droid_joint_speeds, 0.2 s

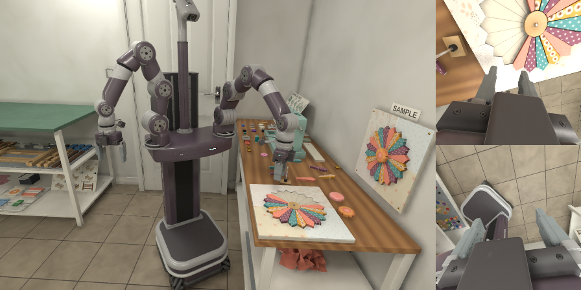R joints 81 -13 25 135 0 32 -48, 93 -394 127, 0 0 -100, -56 -83 0, 94. L joints 2 27 19 84 0 50 29, 503 199 114, 1 0 -100, 51 -86 1, 40. Torso joints 614. Base. Camera 1099 -420 576, -81 44 -38, 47 88 3

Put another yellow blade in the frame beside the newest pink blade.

[0.00, 0.00, 0.00, 0.00, 0.00, 0.00, 0.00, 0.00, 0.39, -0.74, 0.25, 0.81, 0.01, -0.32, 0.33, 0.57, 0.000, 0.000, 0.000, 0.00]
